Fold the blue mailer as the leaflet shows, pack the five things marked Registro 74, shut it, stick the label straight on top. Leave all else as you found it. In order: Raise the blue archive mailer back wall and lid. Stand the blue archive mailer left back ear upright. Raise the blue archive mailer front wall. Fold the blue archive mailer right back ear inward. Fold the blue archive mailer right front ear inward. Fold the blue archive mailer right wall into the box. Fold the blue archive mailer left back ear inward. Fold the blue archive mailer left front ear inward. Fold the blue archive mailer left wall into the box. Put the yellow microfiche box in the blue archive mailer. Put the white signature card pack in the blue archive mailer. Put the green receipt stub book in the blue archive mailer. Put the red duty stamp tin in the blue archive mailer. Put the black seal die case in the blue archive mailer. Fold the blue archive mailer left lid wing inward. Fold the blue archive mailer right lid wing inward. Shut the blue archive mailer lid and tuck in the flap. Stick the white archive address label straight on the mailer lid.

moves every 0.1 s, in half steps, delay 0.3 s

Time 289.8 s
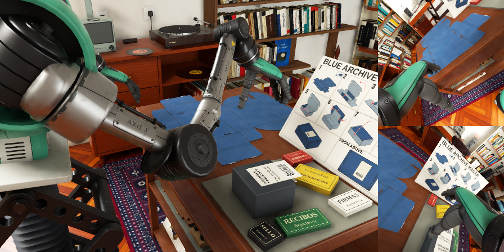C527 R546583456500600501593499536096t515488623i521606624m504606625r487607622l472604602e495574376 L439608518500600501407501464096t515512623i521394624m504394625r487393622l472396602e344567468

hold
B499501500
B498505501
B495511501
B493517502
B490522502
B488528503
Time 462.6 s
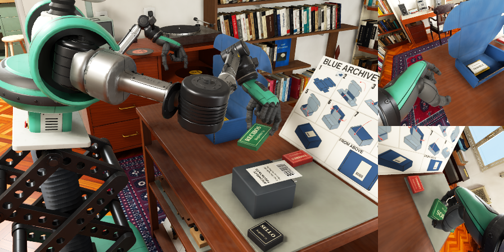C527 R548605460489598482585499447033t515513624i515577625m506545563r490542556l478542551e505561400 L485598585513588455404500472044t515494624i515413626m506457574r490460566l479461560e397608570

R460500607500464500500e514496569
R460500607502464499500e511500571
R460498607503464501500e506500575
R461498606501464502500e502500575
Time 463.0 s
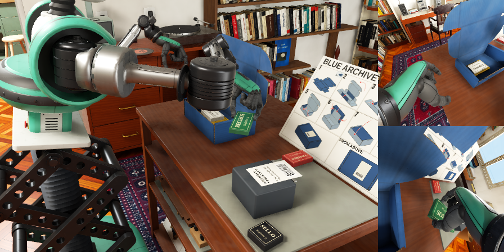C527 R540605482493598479595500470033t515513624i515577625m506545563r490542556l478542551e510555412 L485598585513588455404500472044t515494624i515413626m506457574r490460566l479461560e397608570

R460498607500464500500e498500577
R460500607502464499500e495498576
R460500607502464499500e490498574
R461498606503464501500e486498574
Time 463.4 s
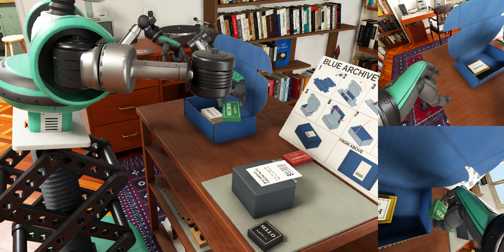C527 R532605504498598478600500495033t515513624i515577625m506545563r490542556l478542551e511555428 L485598585513588455404500472044t515494624i515413626m506457574r490460566l479461560e397607570

R460500605503464501500e483498573
R460508603502464499500e479502571
R466532593502468499500e477518565
R471556577502474499500e473534554
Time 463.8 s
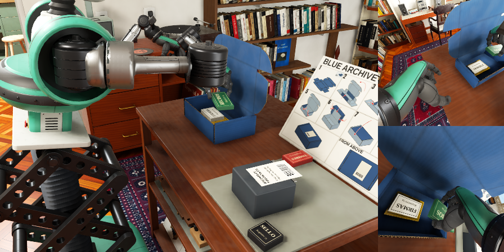C527 R524605526504598479598501520033t515513624i515577625m506545563r490542556l478542551e509555444 L485598585513588455404500472044t515494624i515413626m506457574r490460566l479461560e397607570

R482574545502484499500
R493574517502494499500
R500566500
R501550497t501525495i503475494
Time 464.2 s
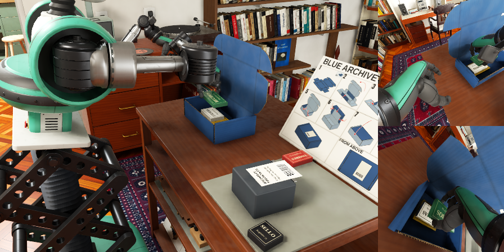C527 R517613544508598480592501540033t515513624i515577625m506545563r490542556l478542551e504558457 L485598585513588455404500472044t515494624i515413626m506457574r490460566l479461560e397608570

R502528499t500509499i501491499
Rt500499500i500501500
Rt500499500i500502500
Rt500499500i500502500
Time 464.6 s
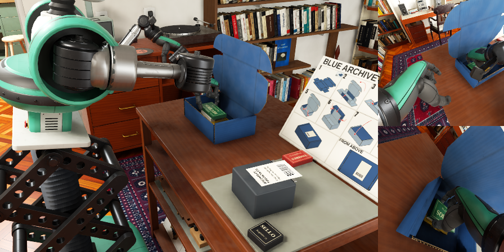C527 R517625544508598481591500541034t515512624i516577625m506545563r490542556l478542551e502565459 L485598585513588455404500472044t515494624i515413626m506457574r490460566l479461560e397607570

Rt500499500i500502500
Rt501496500i500505500m500500502r500499502l500499501
Rt501492500i500510500m500499506r500497503
Rt500494500r500499506l500499504
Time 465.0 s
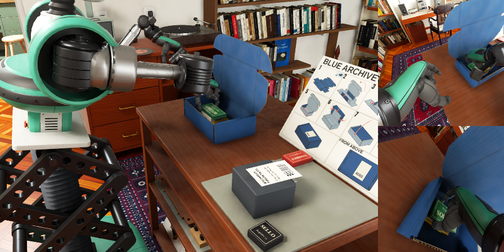C527 R517626545509598481591500540038t515509624i515579625m506545563r490542556l478542551e502565459 L485598585513588455404500472044t515494624i515413626m506457574r490460566l479461560e397607570

Rt500497500m500500506r500499504
Rt500501500m500500506r500500503l501499506
Rr500501504
Rm500500503r500500504l501499504
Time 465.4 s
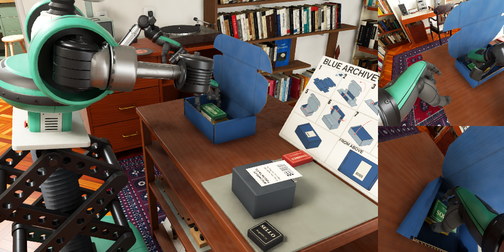C527 R517626544508598481591500540048t515503624i515589625m506544568r490540560l478540553e502565459 L485598585513588455404500472044t515494624i515413626m506457574r490460566l479461560e397607570

Rl500500502
Rm500500501
Rr500500501
R499474498
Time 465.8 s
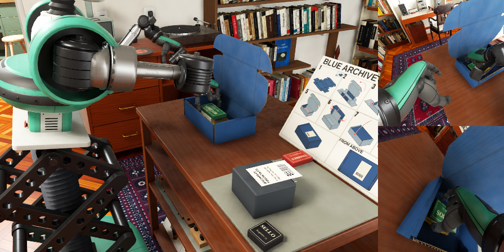C527 R517626544508598481591500540048t515504624i515589625m506544574r491540565l479539559e502565459 L485598585513588455404500472044t515494624i515413626m506457574r490460566l479461560e397607570

R499432498
R506404486500494500500e521454479
R517406462500486500500e532450448
R529432432500478500500e538462414
R538462410498470501500e536480384
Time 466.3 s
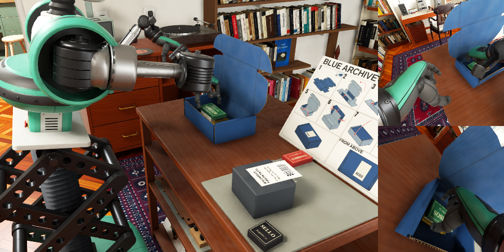C527 R517620544508598481591500540047t515504624i515589625m506544574r491540566l479539559e503563458 L485598585513588455404500472044t515494624i515413626m506457574r490460566l479461560e397607570

R545484397499466503500i500499500e527490366
R546496395499464503500e515494359
R546498395500464500500e499494360
R543500394500464500500e486494364
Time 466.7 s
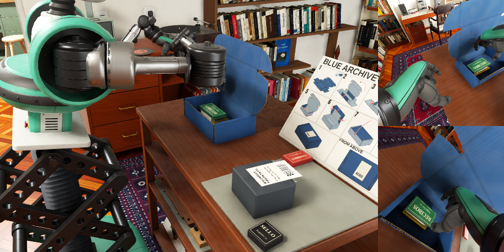C527 R522605533512598483585499553047t515504624i515589625m506544574r491540566l479539559e509555443 L485598585513588455404500472044t515494624i515413626m506457574r490460566l479461560e397608570

R543500394499464503500e474492368
R545500393499464503500e464492375
R547500396500464500500e457492387
R549500402500462500500e454492402
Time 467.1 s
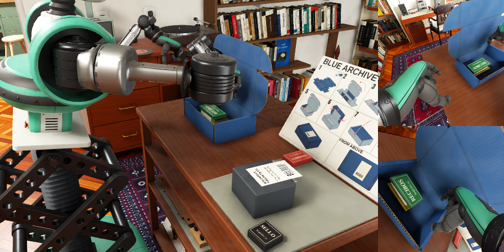C527 R531605512516598486569499573047t515504624i515589625m506544574r491540566l479539559e510554414 L485598585513588455404500472044t515494624i515413626m506457574r490460566l479461560e397607570

R551500410501460502500e457490423
R553500422499460503500
R555500435500462500500
R558498446500462500500
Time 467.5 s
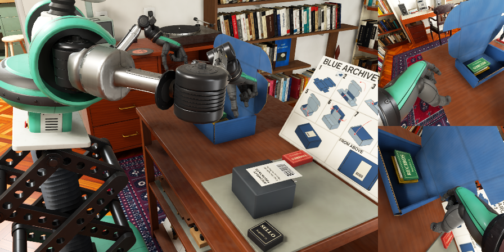C527 R541605491519598490547500588047t515504624i515588625m506544574r491540566l479539559e502553391 L485598585513588455404500472044t515494624i515413626m506457574r490460566l479461560e397608570

R559500453500460500500
R557500458500460500500
R558498464500460500500
R557500467500460500500
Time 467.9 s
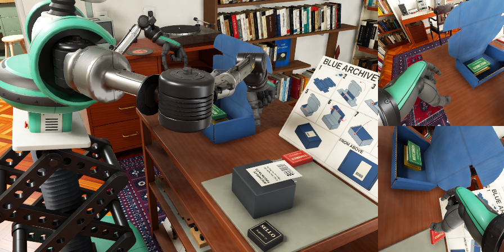C527 R552605477520598495522500597047t515504624i515588625m506544574r491540566l479539559e497552383 L485598585513588455404500472044t515494624i515413626m506457574r490460566l479461560e397608570

R559500466500460500500
R559500466500460500500
R559500466500460500500
R559500466499460498500
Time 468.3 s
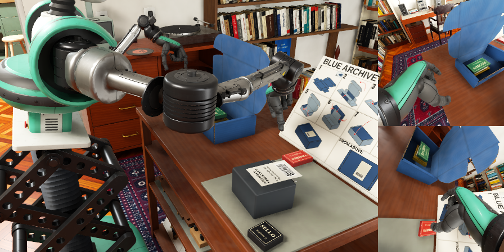C527 R564605470520598501495500600047t515504624i515588625m506544574r491540566l479539559e499554387 L485598585513588455404500472044t515494624i515413626m506457574r490460566l479461560e397608570

R547498472499470498500
R524498486499484498500
hold
hold
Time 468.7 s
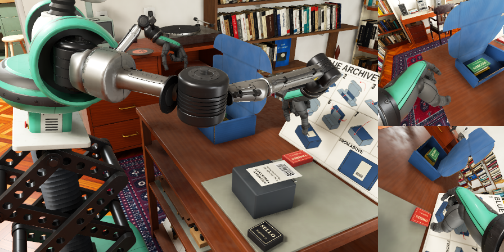C527 R576605463519598507467499594047t515504624i515588625m506544574r491540566l479539559e505556399 L485598585513588455404500472044t515494624i515413626m506457574r490460566l479461560e397608570

hold
hold
hold
R497536499
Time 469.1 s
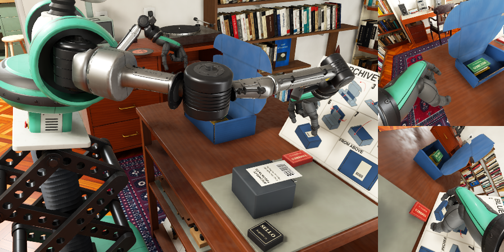C527 R579605461519598509460500592047t515504624i515588625m506544574r491540566l479539559e507556403 L485598585513588455404500472044t515494624i515413626m506457574r490460566l479461560e397608570

R495572498500498500500e499522507
R493596499t500501500e499530512
R496588500500498500500e499530516
R496578500e499530516
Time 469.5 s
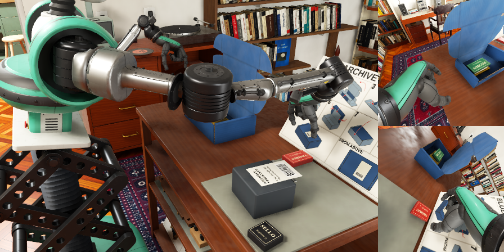C527 R579609461519598508461500592047t515504624i515588625m506544574r491540566l479539559e507557403 L485598585513588455404500472044t515494624i515413626m506457574r490460566l479461560e397608570

R498558501
R500544500
R499534498
R500518500
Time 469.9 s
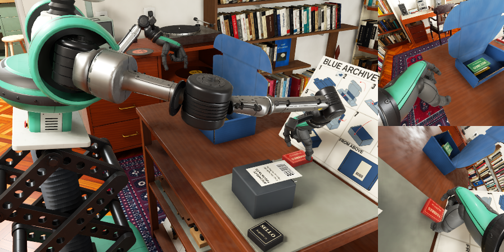C527 R578626461519598509459500591046t515505624i515588625m506544574r491540566l479539559e507563407 L485598585513588455404500472044t515494624i515413626m506457574r490460566l479461560e397607570

R500506500
R500500500
Rt500503500i500497500
Rt500505500i500495500
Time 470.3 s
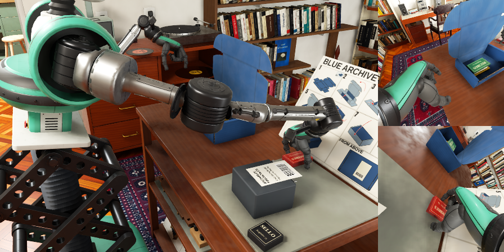C527 R578632461519598509459500591046t515505624i515588625m506544574r491540566l479539559e507566409 L485598585513588455404500472044t515494624i515413626m506457574r490460566l479461560e397607570

Ri500495500
Rt500505500i500495500
Rt500505500i500495500
Rt500505500i500495500
Rt500505500i500495500
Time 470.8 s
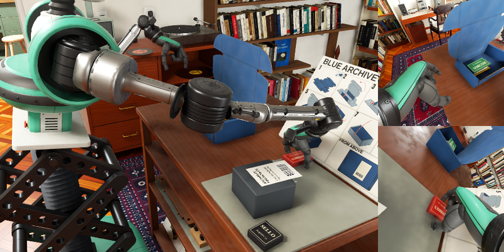C527 R578632461519598508459500591042t515507624i515584625m506544574r491540566l479539559e507566409 L485598585513588455404500472044t515494624i515413626m506457574r490460566l479461560e397607570

Rt500505500i499500500
hold
Rt501505500
hold
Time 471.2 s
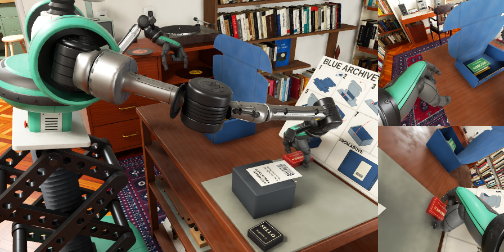C527 R578632461519598508459500591036t515511624i515580625m506544574r491540566l479539559e507566409 L485598585513588455404500472044t515494624i515413626m506457574r490460566l479461560e397607570

Rt501505500
hold
Rt500505500
hold
hold
Rt501504500i501500500
Rt501504500
hold
Rt501505500
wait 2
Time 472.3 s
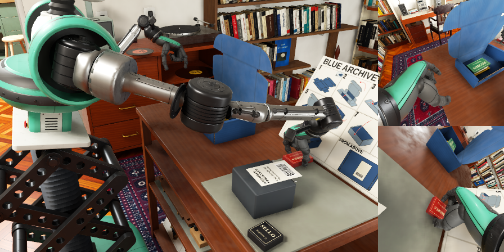C527 R578632461519598508459500591030t514517625i515581625m506544574r491540566l479539559e507566409 L485598585513588455404500472044t515494624i515413626m506457574r490460566l479461560e397607570

Rt501501500i500499500
Rt501510498i500490499m500500499r500500499l500500499
Rt502520496i502480497m500500497r500500497l500500497
Rt502527493i502473494l501500497
Rt502524494m500500497r500500497
Rt502525494i502473494m500500497r499500497l501501498
Ri503473494m500500497l500500498
Rm500500497r500500497l500500498
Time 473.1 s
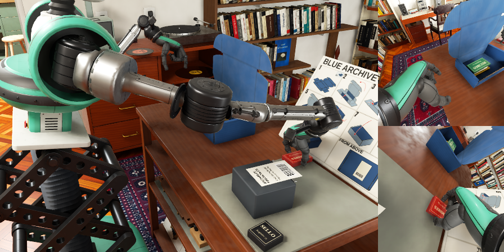C527 R578632462519598508459500591027t515520624i515580625m506544572r491540564l479539557e507566409 L485598585513588455404500472044t515494624i515413626m506457574r490460566l479461560e397607570

Rm500500497r500501497l500500498
hold
R500476500m500500497r500501497l500501498
R500432500
